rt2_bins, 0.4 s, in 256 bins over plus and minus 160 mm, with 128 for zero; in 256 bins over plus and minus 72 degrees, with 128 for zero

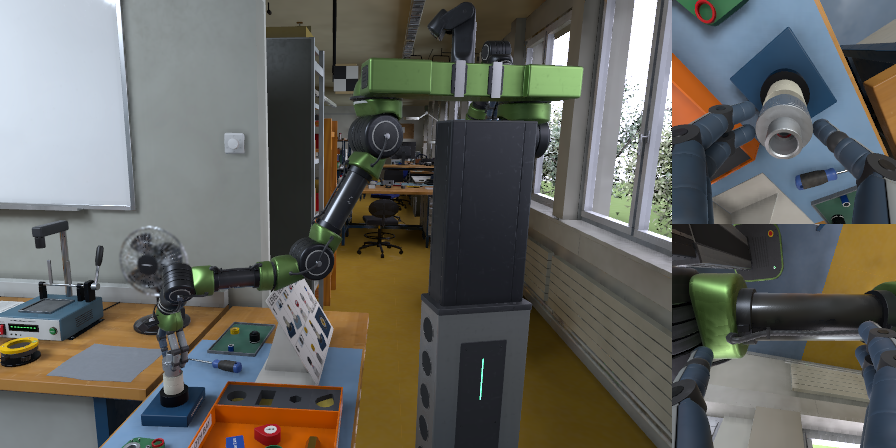R 235 -245 1625, 0 0 -100, 100 0 0, 126, tips 0 -75 145, 12 74 147, -12 74 147. L 19 775 990, -1 -1 -100, 83 56 -1, 51, tips 0 35 145, 12 -34 146, -12 -33 146. Base. Camera -1138 555 1558, 97 -18 -18, -18 -98 1

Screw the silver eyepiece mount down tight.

0 128 128 128 128 128 128 0 128 128 128 128 128 128 128 128 128 128 129 128 128 127 190 170 128 124 128 128 132 128 128 132 128 128 128 128
